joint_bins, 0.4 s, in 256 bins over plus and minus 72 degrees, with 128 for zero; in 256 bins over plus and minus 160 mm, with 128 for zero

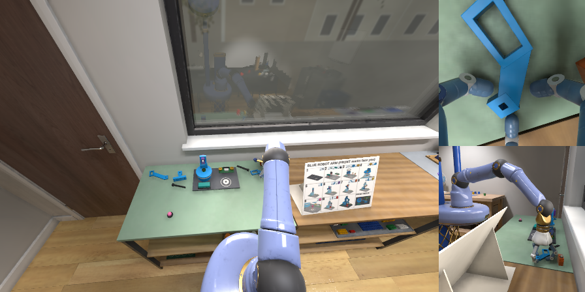R joints 15 72 -15 58 18 52 25, 622 -223 799, 0 1 -100, 56 -83 0, 47, tips 0 -32 133, 27 16 132, -27 16 132. Torso joints 591. Base. Camera 23 145 1623, 75 -6 -66, -8 -100 0

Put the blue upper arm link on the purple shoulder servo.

128 128 128 128 128 128 128 66 128 132 128 123 125 128 133 125 127 128 128 128 128
